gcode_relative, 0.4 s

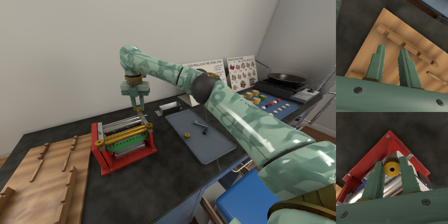R 614 -144 1070, 0 1 -100, -52 -86 -1, 23. L 388 341 1060, 0 1 -100, 97 26 0, 22. Base. Head -29 34. Camera 159 -44 1351, 72 -41 -57, -49 -87 0

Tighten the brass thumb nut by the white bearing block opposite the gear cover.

T1 G91 G1 X-0.2 Y-0.3 Z0.8 A-0.6 B0.1 C-47.3 S13.4
M100 (base) -0.1 -0.1 0.0
